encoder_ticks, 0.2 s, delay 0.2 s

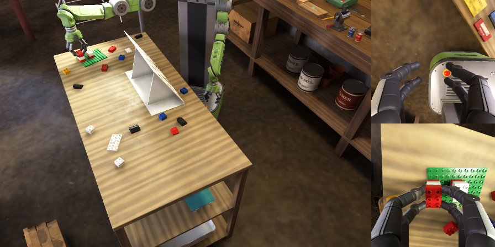R joints 42 41 42 20 134 128 -58, 517 -593 867, 0 0 -100, -86 51 0, 25, tips 19 -19 146, 18 22 145, -18 21 145, -18 -20 145. L joints 3 -27 15 72 161 70 -112, 249 206 443, 0 0 -100, 0 -100 0, 49, tips 18 33 146, 18 -33 146, -18 -33 146, -18 33 146. Torso joints 614. Base. Camera 1794 506 1865, -65 -21 -73, -29 96 -2
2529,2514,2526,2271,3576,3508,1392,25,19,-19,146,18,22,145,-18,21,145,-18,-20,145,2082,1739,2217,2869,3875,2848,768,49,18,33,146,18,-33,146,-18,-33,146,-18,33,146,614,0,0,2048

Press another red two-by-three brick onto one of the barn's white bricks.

2529,2522,2484,2282,3598,3472,1414,10,18,9,131,18,-18,123,-18,-19,123,-18,18,124,2079,1742,2216,2867,3874,2850,772,50,18,33,146,18,-33,146,-18,-33,146,-18,33,146,614,0,0,2048
